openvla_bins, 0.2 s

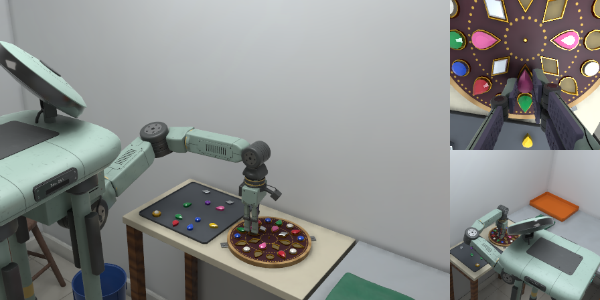R 89 237 1597, -1 91 41, -43 36 -83, 19. Base. Camera 913, 2 -91 -41

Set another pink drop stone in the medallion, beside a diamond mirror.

128 132 130 128 128 128 35 128 128 128
